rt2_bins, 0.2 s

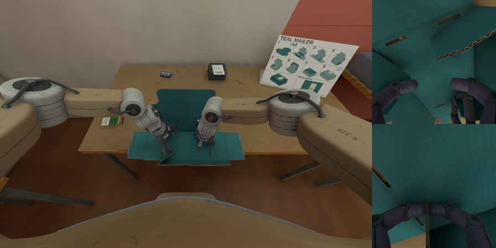R 423 -84 -1, 24 -1 -97, 44 89 10, 0, tips 0 -18 125, 0 -2 127. L 384 56 48, 6 -34 -94, 94 -29 17, 46, tips 0 31 130, 0 -31 131. Base. Head 0 55. Camera 88 1 632, 57 0 -82, 0 -100 0

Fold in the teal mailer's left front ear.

0 128 128 128 128 128 128 255 128 128 128 128 128 128 128 135 126 126 141 165 156 128 128 128 128 127 128 128 128 128 128 128
